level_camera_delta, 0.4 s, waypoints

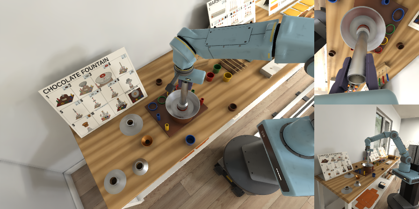R 65 519 387, 0 100 -1, -93 0 36, 29. Camera 1555, -6 87 50, 100 7 0

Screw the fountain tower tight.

R508501510500595500471
